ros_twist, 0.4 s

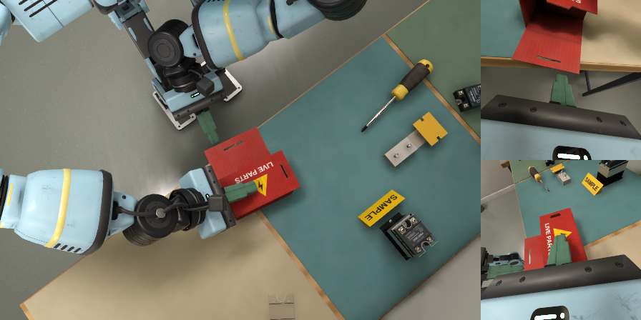R 528 -158 76, 20 80 -57, 97 -24 0, 0. L 388 -143 -3, 75 -15 -64, -19 -98 0, 0. Base. Camera 611 -236 894, -16 12 -98, 60 80 0

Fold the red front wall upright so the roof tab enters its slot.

right_twist: {linear: {x: 0.000, y: 0.000, z: 0.000}, angular: {x: 0.00, y: 0.00, z: 0.00}}
right_gripper: {position: 0.000}
left_twist: {linear: {x: 0.071, y: 0.017, z: 0.065}, angular: {x: 0.00, y: 0.00, z: 0.00}}
left_gripper: {position: 0.000}
cmd_vel: {linear: {x: 0.000, y: 0.000}, angular: {z: 0.000}}
